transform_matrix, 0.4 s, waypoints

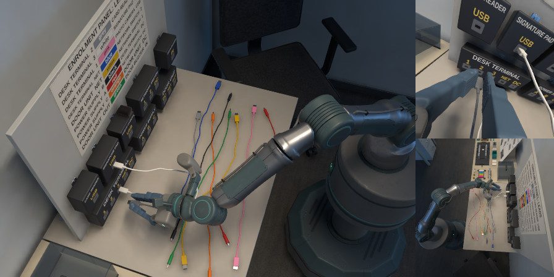R 602 625 117, 91 15 -38, 23 -96 16, 15. Base. Camera 117 1003 1254, 30 -48 -82, -86 -52 -1
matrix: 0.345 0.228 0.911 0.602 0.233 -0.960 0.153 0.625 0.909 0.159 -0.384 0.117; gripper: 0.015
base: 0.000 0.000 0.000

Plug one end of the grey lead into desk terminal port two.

matrix: 0.317 0.165 0.934 0.640 0.193 -0.975 0.107 0.632 0.929 0.146 -0.341 0.064; gripper: 0.000
